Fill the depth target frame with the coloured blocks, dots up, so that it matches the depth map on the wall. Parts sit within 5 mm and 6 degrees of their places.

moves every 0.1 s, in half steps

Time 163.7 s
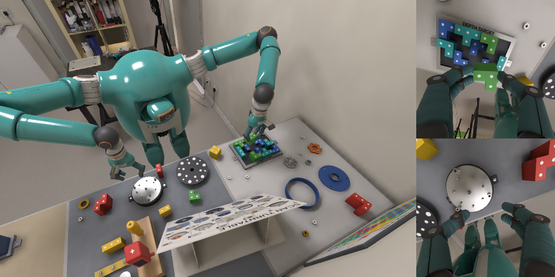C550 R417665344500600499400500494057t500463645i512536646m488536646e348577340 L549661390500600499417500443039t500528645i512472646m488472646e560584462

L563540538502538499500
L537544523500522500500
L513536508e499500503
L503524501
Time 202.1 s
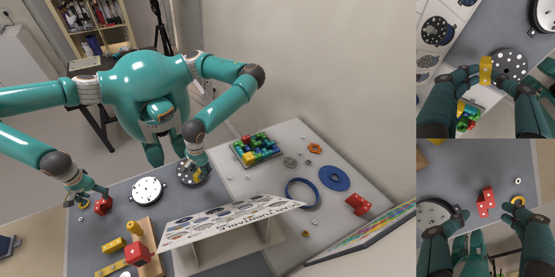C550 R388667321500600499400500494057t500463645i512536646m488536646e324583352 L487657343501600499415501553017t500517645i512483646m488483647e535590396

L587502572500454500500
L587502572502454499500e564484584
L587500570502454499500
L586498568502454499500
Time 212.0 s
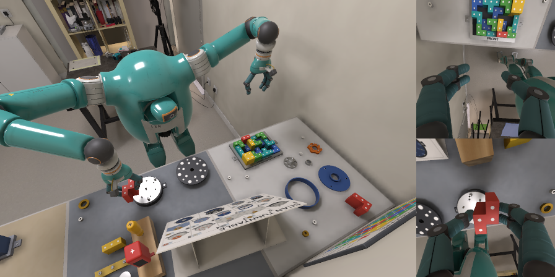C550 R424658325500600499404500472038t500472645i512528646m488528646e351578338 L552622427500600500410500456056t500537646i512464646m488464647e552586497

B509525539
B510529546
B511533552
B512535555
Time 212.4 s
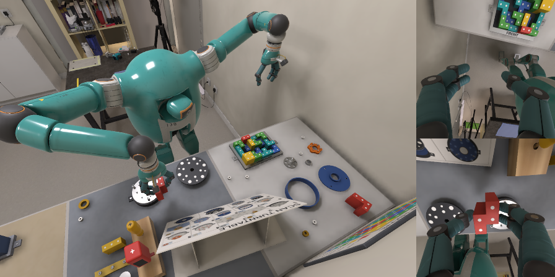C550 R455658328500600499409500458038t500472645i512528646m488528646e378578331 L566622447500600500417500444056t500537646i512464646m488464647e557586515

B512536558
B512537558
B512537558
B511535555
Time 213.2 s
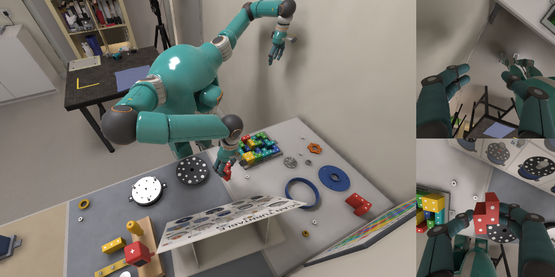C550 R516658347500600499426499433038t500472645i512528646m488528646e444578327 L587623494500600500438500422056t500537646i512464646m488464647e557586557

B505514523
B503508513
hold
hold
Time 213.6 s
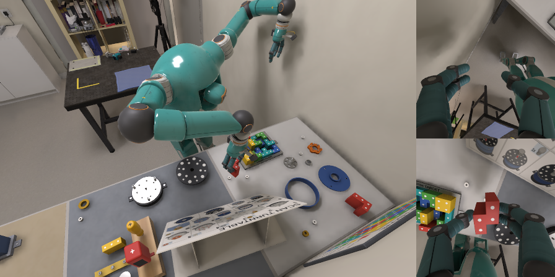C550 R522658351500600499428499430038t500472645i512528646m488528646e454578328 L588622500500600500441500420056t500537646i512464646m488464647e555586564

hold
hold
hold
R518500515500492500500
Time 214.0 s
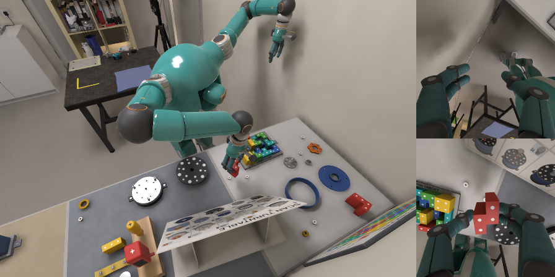C550 R522658351500600499428499430038t500472645i512528646m488528646e453578328 L588622500500600500440500420056t500537646i512464646m488464647e555586563

R535500530500484500500
R554500547500470500500
R568498558500458500500
R573500562500448500500
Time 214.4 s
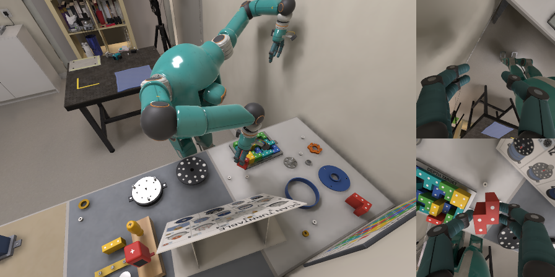C550 R535658362500600499448499414038t500472645i512528646m488528646e466578331 L588622500500600500441500420056t500537646i512464646m488464647e556586563

R571500563500444500500e584502531
R570500563500440500500e581504534
R569498561499438498500e575508536
R569500561502440499500e573516537
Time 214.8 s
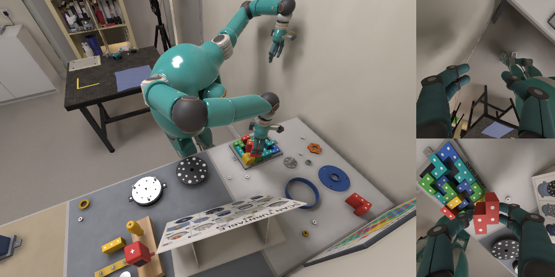C550 R549658375501600499491499400038t500472645i512528646m488528646e484580338 L588623500500600500441500420056t500537646i512464646m488464647e556586563

R571498561501440497500
R571502563500442500500
R573504562500448500500
R568514558499458498500
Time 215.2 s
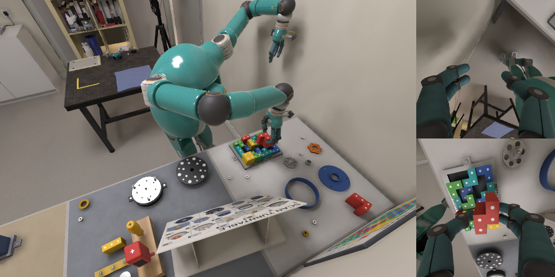C550 R565658389500600500531500405038t500472645i512528646m488528646e500584348 L588622500500600500441500420056t500537646i512464646m488464647e555586563

R554528549499468498500
R533532529
R512528511
R502520499
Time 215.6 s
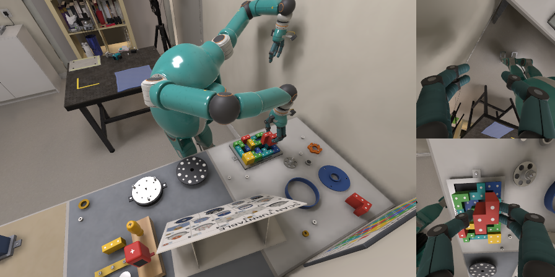C550 R571665394501600499540499409038t500472645i512528646m488528646e508590355 L588622500500600500440500420056t500537646i512464646m488464647e556586563

R499512498
R500504500500498500500
hold
hold
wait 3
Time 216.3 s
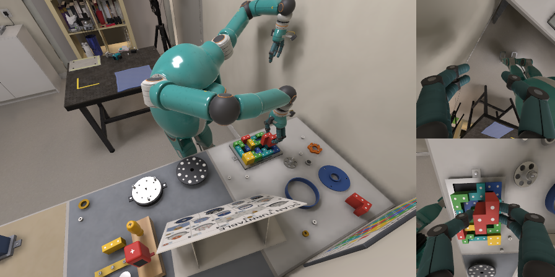C550 R571666394501600499541499409038t500472645i512528646m488528646e508591355 L588622500500600500441500420056t500537646i512464646m488464647e555586563

R497506497
R494510496
R495512497499500503500
R498512501
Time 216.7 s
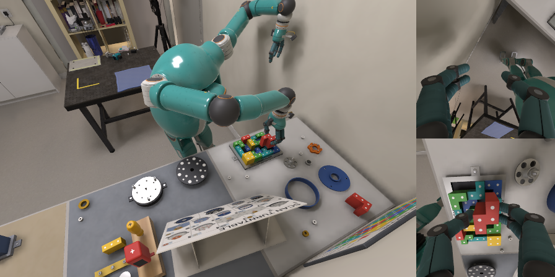C550 R570668394500600499541499409038t500472645i512528646m488528646e508591354 L588622500500600500441500420056t500537646i512464646m488464647e555586563

R501516502500502500500
R500520500
R500518500
R500512500e503500503
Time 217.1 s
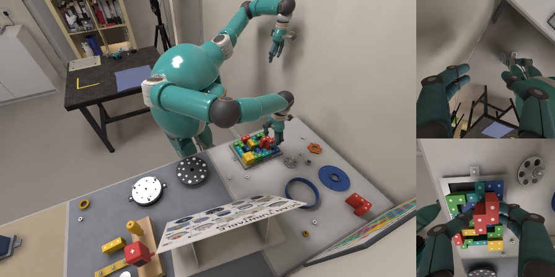C550 R570671394500600499540499408038t500472645i512528646m488528646e509593354 L588622500500600500441500420056t500537646i512464646m488464647e555586563

R500506500
hold
hold
hold
R502504499
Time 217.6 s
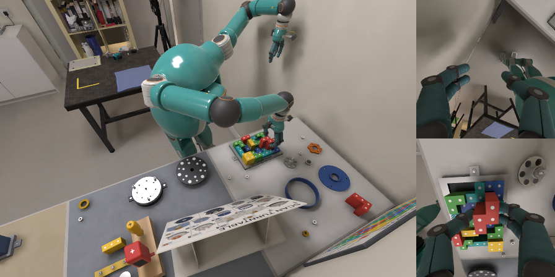C550 R570672394500600499540499408038t500472645i512528646m488528646e509593355 L588622500500600500441500420056t500537646i512464646m488464647e555586563

R502510499
R500516500
R498520501
R498522501
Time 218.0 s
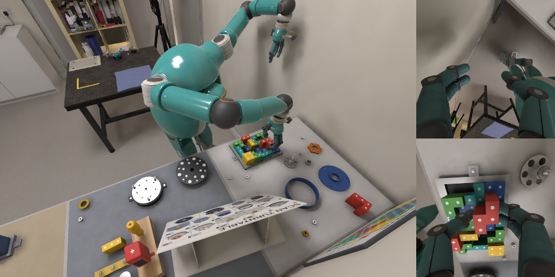C550 R570676394500600499540499408038t500472645i512528646m488528646e509595355 L588622500500600500441500420056t500537646i512464646m488464647e555586563

R498520501
R499514498
R500508500
R500504500
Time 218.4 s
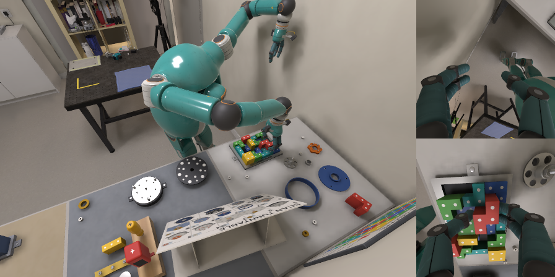C550 R570678394500600499540499408038t500473645i512528646m488528646e510597355 L588622500500600500441500420056t500537646i512464646m488464647e555586563

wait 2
R500502500t500507498i500494499m500494499
R500504500t500500501i500499500m500499500
R500502500t500498500i500502500m500502500
R500496500t500497500i500503500m500503500
R500474500t500497499i500504500m500504500
R500442500500502500500t500493500i500507500m500507500
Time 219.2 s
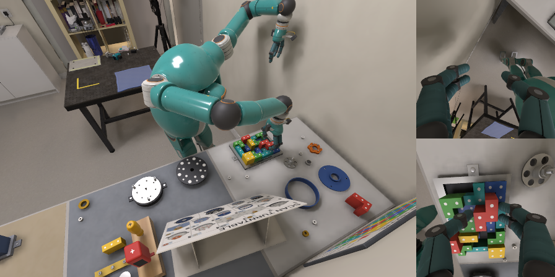C550 R570675394500600499540499408046t500469645i512531646m488531646e509596355 L588623500500600500441500420056t500537646i512464646m488464647e556586563

R500408500500512500500
R500386500500520500500
R500374500500526500500e482428510
R500372500500528500500t500499500
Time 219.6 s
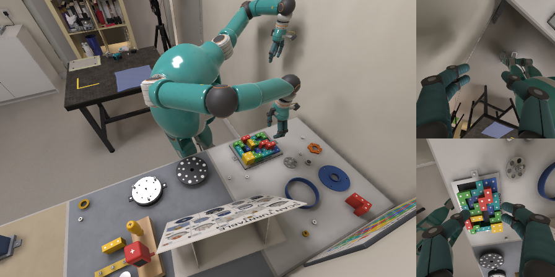C550 R570650394501600499525499403056t500463645i512536646m488536646e506583355 L588622500500600500441500420056t500537646i512464646m488464647e555586563

R497372497500530500500t500499500
R490380489501532502500
R465404463501534502500
R441436435500536500500
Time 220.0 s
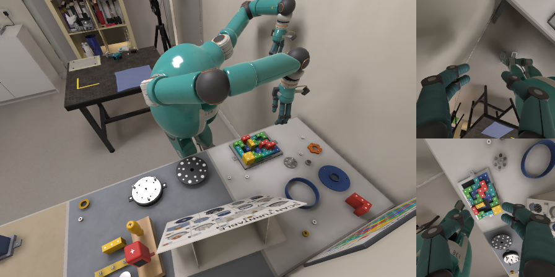C550 R565627388500600499501499400057t500463645i512536646m488536646e499571355 L588623500500600500441500420056t500537646i512464646m488464647e555586563

R424468416500538500500e415470442
R418490411501538502500
R415500410501540502500
R415500410498540501500
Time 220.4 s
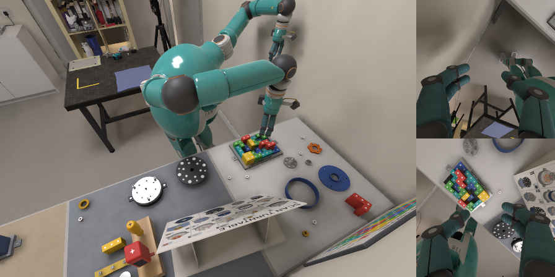C550 R547625369500600499472499404057t500463645i512536646m488536646e480567342 L588622500500600500441500420056t500537646i512464646m488464647e556586563

R416500412498542501500e401500457
R418500411501544502500e404504464
R418500411501544502500e406506472
R417502414501544502500e404510477
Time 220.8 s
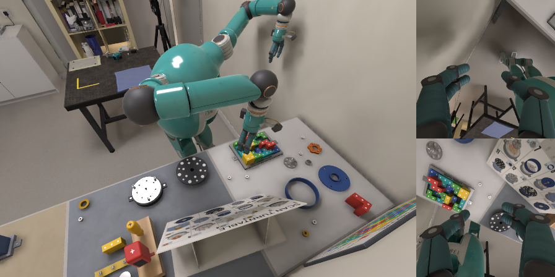C550 R529625350500600499443499418057t500463645i512536646m488536646e459568334 L588623500500600500441500420056t500537646i512464646m488464647e555586563

R415498416500544500500e404512483
R413500417498546501500e408516489
R410502420499546503500e411522494
R410500425500546500500e409524499
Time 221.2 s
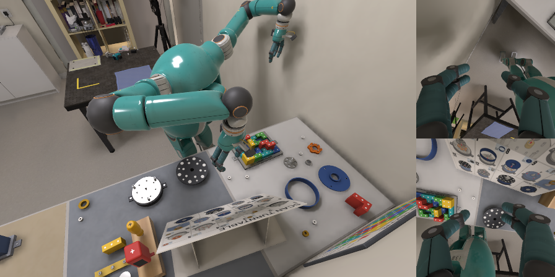C550 R511625332500600500419500442057t500463645i512536646m488536646e438572331 L588623500500600500441500420056t500537646i512464646m488464647e555586563

R407500430500548500500e415526503
R404498433498548501500e415526509
R399500437499546503500e418526514
R398500439501546502500
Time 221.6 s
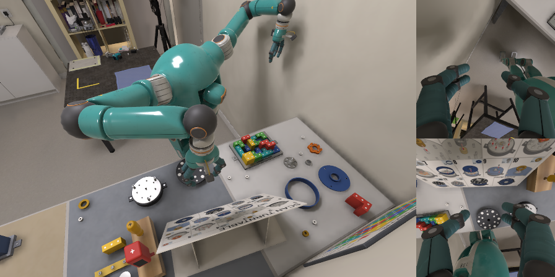C550 R490625317500600500404500474057t500463645i512536646m488536646e419577333 L588622500500600500441500420056t500537646i512464646m488464647e555586563

R395500444500546500500
R393500449498546501500
R389500452499546503500
R388500455501546502500
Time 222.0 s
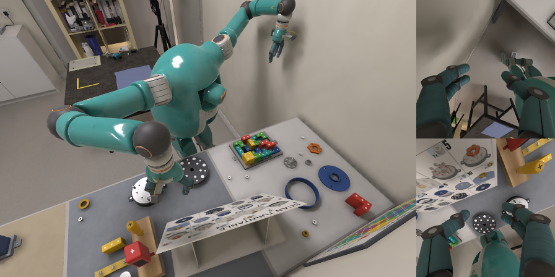C550 R466625306500600500400500508057t500463645i512536646m488536646e403585338 L588622500500600500441500420056t500537646i512464646m488464647e555586563

R389500457500544500500
R389500457498542501500
R387500458499542503500e457530529
R385500458501542502500e465522527
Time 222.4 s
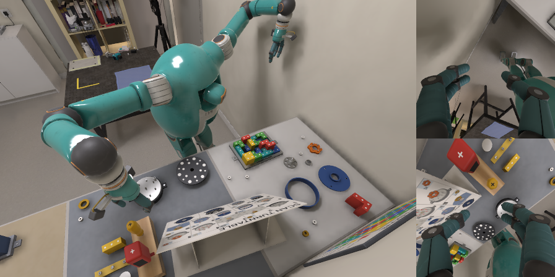C550 R442625297500600500408500539057t500463645i512536646m488536646e392592345 L588622500500600500441500420056t500537646i512464646m488464647e555586563

R385500458501542502500e470502529
R385502458499540503500e473482534
R387512458499538503500e479476532
R396528461498536501500
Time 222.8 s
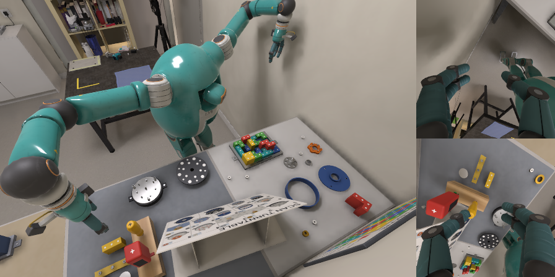C550 R418627287500600500424500565057t500463645i512536646m488536646e386590351 L588622500500600500441500420056t500537646i512464646m488464647e556586563

R425566472498534501500
R458604482498532501500
R485622492498532501500e489512510
R497624499498530501500e494512502
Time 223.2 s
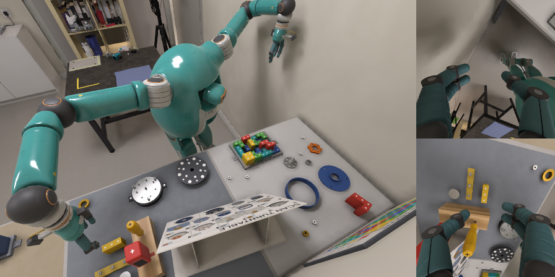C550 R410649284500600500442500581057t500463645i512536646m488536646e383590354 L588622500500600500441500420056t500537646i512464646m488464647e555586563

R500620500498526501500e501508496
R500610500500522500500e507506489
R500582500500516500500
R500550500498508501500
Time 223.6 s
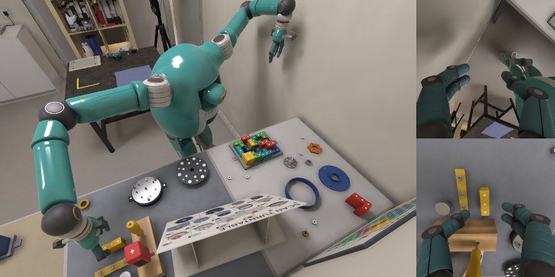C550 R410669284500600500454500589057t500463645i512536646m488536646e385592352 L588622500500600500441500420056t500537646i512464646m488464647e555586563

R500526500
R500514500
hold
hold
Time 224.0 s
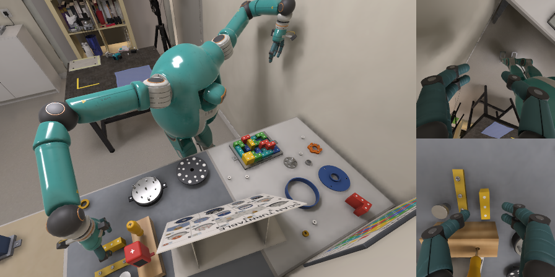C550 R410672284499600500454500589057t500463645i512536646m488536646e385592351 L588622500500600500441500420056t500537646i512464646m488464647e555586563

hold
R502516499t500508500i500492500m500492500
R504532499t500512500i500488500m500488500
R503532497t500512500i500488500m500488500
